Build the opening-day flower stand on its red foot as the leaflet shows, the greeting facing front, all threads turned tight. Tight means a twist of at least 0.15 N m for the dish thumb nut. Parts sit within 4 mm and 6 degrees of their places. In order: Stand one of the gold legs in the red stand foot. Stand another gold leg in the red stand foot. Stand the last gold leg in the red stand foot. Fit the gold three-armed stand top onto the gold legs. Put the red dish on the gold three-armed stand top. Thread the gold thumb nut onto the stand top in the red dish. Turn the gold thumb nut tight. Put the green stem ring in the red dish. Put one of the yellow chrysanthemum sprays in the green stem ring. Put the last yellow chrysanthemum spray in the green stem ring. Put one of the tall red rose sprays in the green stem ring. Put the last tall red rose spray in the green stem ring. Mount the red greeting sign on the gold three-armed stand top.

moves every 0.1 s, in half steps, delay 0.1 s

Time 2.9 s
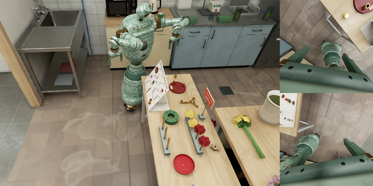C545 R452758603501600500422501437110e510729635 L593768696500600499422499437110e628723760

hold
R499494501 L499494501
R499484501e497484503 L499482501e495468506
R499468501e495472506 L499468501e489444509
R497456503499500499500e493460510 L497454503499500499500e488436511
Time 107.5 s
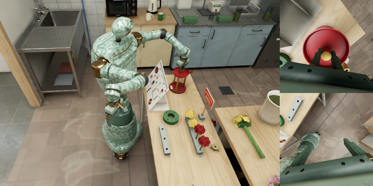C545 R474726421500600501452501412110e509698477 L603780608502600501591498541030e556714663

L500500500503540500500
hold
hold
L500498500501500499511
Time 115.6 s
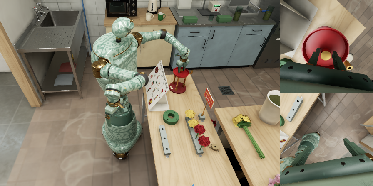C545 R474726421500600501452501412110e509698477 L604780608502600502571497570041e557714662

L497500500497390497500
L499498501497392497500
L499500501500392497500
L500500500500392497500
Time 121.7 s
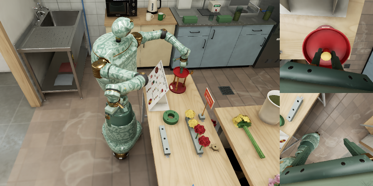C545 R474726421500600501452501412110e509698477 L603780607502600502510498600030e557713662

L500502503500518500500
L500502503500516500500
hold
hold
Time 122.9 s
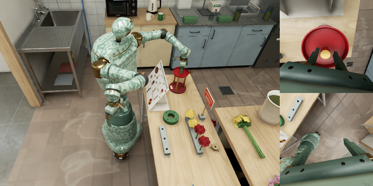C545 R474726421500600501452501412110e509698477 L604777608502600502519497598046e557711663

L482466500499480501510
L474474499500474500500
L470482497500472500500
L471490496499476501500
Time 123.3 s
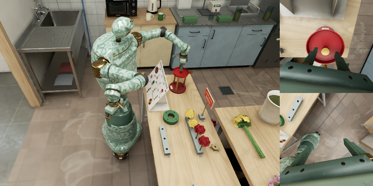C545 R474726421500600501452501412110e509698477 L600770607502600502504498600056e555709665

L477494498499482501500
L487496499
L496498499501498501500
hold
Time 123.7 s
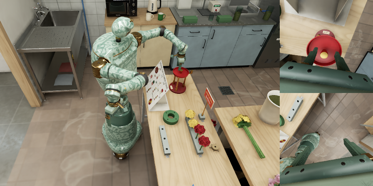C545 R474726421500600501452501412110e509698477 L596769607501600502493498600056e554708666

hold
hold
R499488501e499490501 L497488500e499496501
R499472501e496474502 L497472500499500499500e496488502
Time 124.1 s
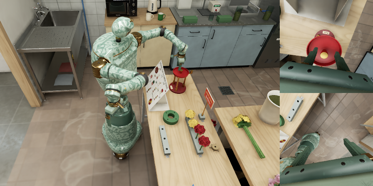C545 R474725421500600501452501412110e509697477 L596768607501600502493498600056e554708666

R497458500e495458503 L499456501e494480500
R497448500e493450502 L499448501e496474499
R497454500e495456503 L500454500e498472496
R500458500e495458503 L500458500e498470496
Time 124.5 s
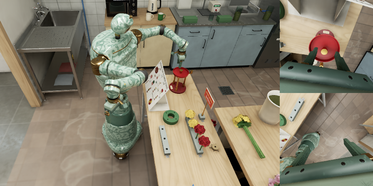C545 R474715421500600501452501412110e507687478 L595758607501600501493499600056e553703666

R501458499e495460503 L500460500e498468496
R500466500e496468502 L500466500e498470496
R499482501 L500482500e500488494
R500496500
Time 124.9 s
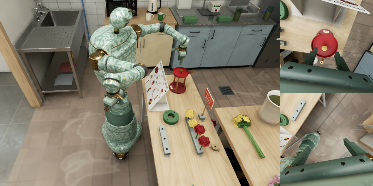C545 R474708421500600501452501412110e507681478 L596751607501600501493499600056e553697665

hold
hold
hold
hold
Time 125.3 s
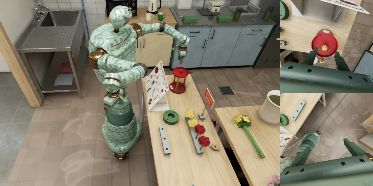C545 R474708421500600501452501412110e507681478 L596752607501600501493499600056e553698665

B501499499
B504496497
B507491495
B511487492
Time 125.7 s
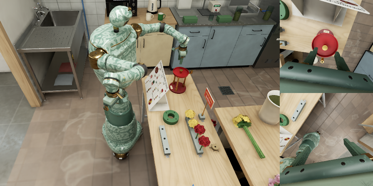C545 R473708420500600500452500413110e506681476 L596752605501600501493499600056e554698662

B514483490
B517479487
B519476485
B522474484
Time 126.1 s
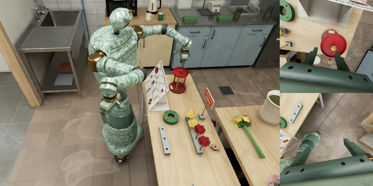C545 R470708407500600501448501415110e505681463 L600752587501600501497499600056e560698647

B524471483
B525469481
B526467480
B527466479
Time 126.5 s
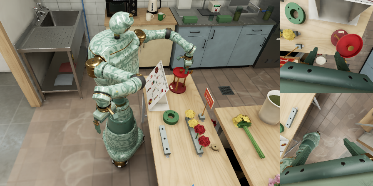C545 R464708390500600501443501418110e502681443 L604752562501600501503499600056e567698625

B528466479
B528466479
B527466479
B526467480
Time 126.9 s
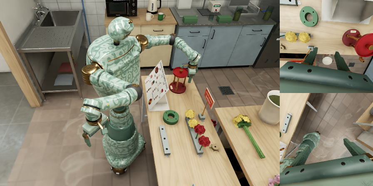C545 R457708373500600501439501421110e497681422 L606752537501600501508499600056e574698598

B525469481
B524472482
B522474484
B519477486
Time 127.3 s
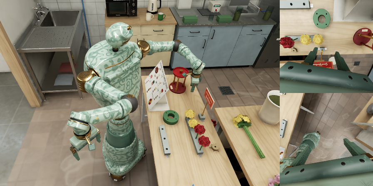C545 R448708355500600501434501425110e492681404 L607752509501600501515499599056e578698576

B517480488
L497498503500500500500 B514483490
B510487492
B507492494
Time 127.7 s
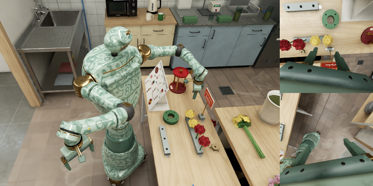C545 R443708346500600501432501427110e489681393 L607751496501600501517499598056e580698563

B504496497
hold
hold
hold
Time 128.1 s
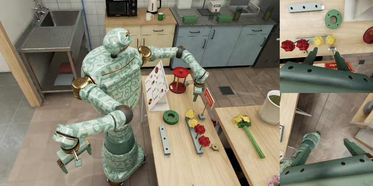C545 R442708344500600501431501427110e488681391 L607752493501600501518499598056e581698560

hold
hold
hold
hold
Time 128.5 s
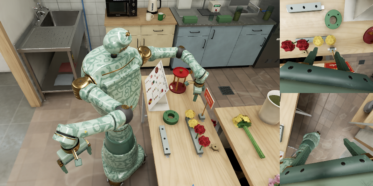C545 R442708344500600501431501427110e488681391 L607751493501600501518499598056e581698561

L476522506500490500500
L452548508500478500500
L436566512499472501500
L430576512497468500500
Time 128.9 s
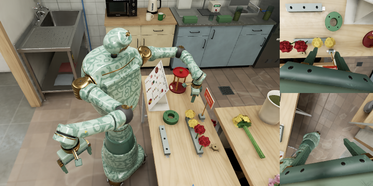C545 R442708344500600501431501427110e488681391 L601758494501600501508499600056e579699564

L436586512497466500500
L444592509499468501500
L456598507499468501500
L469602505500466500500
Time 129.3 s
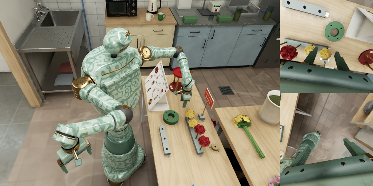C545 R442708345500600501431501427110e488681391 L588778497500600500483500599056e577705566

L478604504500466500500
L483606504497468500500
L490606502497468500500
L496602502499468499500
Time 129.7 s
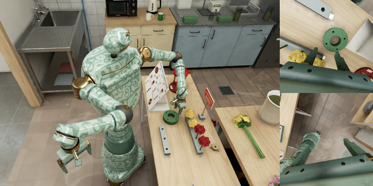C545 R442708345500600501431501427110e488681391 L583804497499600499456500590056e575716561

L499586501499472499500
L499564501499480499500
L500534500500490500500
L500510500500496500500
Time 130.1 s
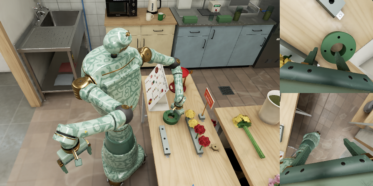C545 R442708344500600501431501427110e488681391 L583819497499600499442501582056e572723557

hold
hold
hold
L498512496
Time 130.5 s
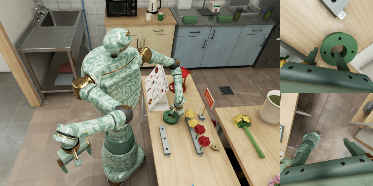C545 R442708344500600501431501427110e488681391 L583819497499600498442501581056e572723558

L498526493
L498532496
L499528499
L499516501
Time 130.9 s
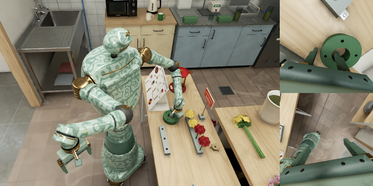C545 R442708344500600501431501427110e488681391 L582825496499600499442501581056e571727555

hold
hold
hold
L499500499
L499500499500500500460
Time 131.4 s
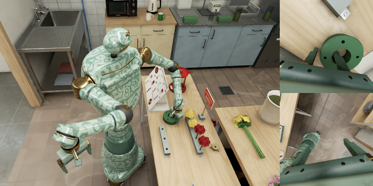C545 R442708344500600501431501427110e488681391 L582826496499600498442501581056e571728554

L499500499500500500460
L500500500500500500460
L500500500500500500490
L499494501500500500490
L500466500500500500490
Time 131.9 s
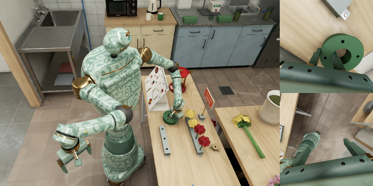C545 R442708344500600501431501427110e488681391 L582826496499600498442501581038e571727555

L503432500
L509408505
L516398512
L525398520
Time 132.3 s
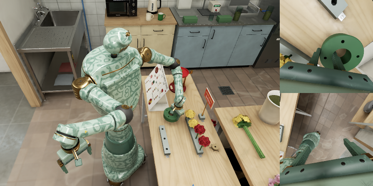C545 R442708344500600501431501427110e488681391 L584811497500600498442501581038e574717561

L533402529500498500500
L539408543
L543416554501498501500
L546428565
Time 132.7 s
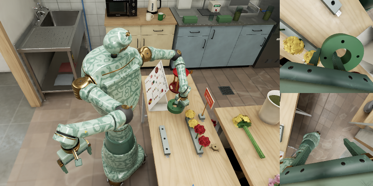C545 R442708344500600501431501427110e488681391 L592788506500600498441501581038e574703571

L547438574499498501500
L543450584
L538458593
L532464599
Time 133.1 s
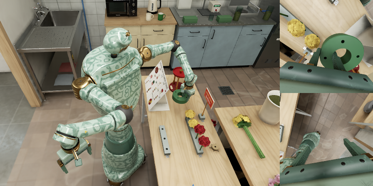C545 R442708345500600501431501427110e488681391 L602777524499600498441502580038e568690581

L527468602
L518470602503498500500
L511470604e459450531
L506470604501498501500e459456528
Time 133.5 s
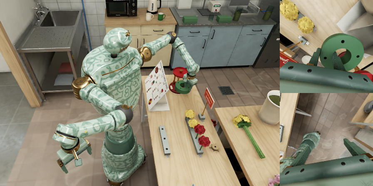C545 R442708345500600501431501427110e488681391 L607770546500600498440501580038e561677588

L500470605e460458523
L499470606e460460521
L497472605
L497476605
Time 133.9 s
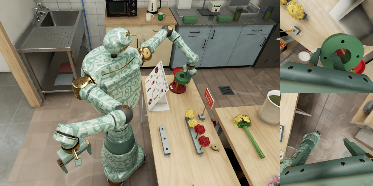C545 R442708345500600501431501427110e488681391 L608765566500600498440501580038e552669593

L499480606501498501500
L504488606
L507498600
L508514575
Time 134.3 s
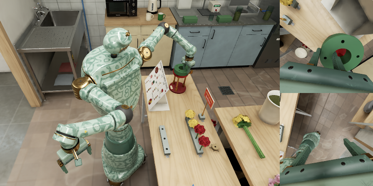C545 R442708345500600501431501427110e488681391 L609762591499600498439501579038e548668595

L505524542
L504518517
hold
hold
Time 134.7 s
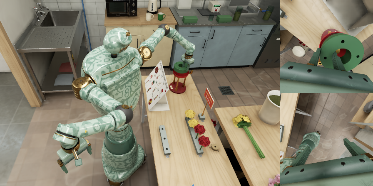C545 R442708345500600501431501427110e488681391 L610766597499600498439501579038e549671595

hold
hold
hold
L503520500499504499500
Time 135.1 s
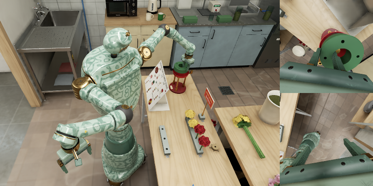C545 R442708345500600501431501427110e488681391 L610766597499600499439501579038e549671595

L504540498500508497500
L504540498500506497500
L503530500
L500524500
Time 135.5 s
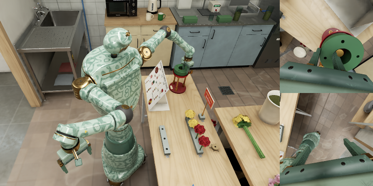C545 R442708345500600501431501427110e488681391 L611775597501600498442502581038e552675594

L497522500
L499512501
hold
hold
